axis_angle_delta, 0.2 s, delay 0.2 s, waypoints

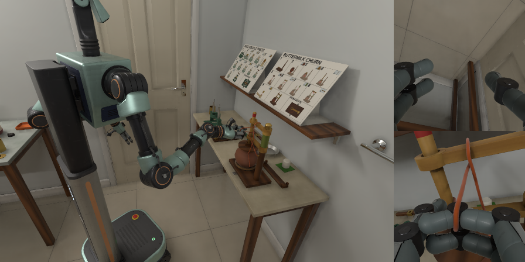R 584 -417 269, 91 -37 -19, -40 -90 -18, 0, tips 0 -23 153, 12 -21 107, -12 -20 110. L 242 249 61, 37 -4 -93, 9 100 -1, 54, tips 0 36 146, 12 -35 146, -12 -35 147. Base. Camera -237 -863 758, 63 61 -48, 71 -71 3

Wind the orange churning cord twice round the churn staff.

right position: -0.7 3.5 -1.0; rotation: 0.08 0.98 0.19 18.4; thumb: 0.0 0.5 -0.2; index: 0.0 0.0 0.0; middle: 0.0 0.0 0.0
left position: 0.0 0.0 0.0; rotation: 0.37 -0.30 -0.88 0.5; thumb: 0.0 -0.1 -0.1; index: 0.0 0.0 0.0; middle: 0.0 0.0 0.0
base: 0.0 0.0 0.0
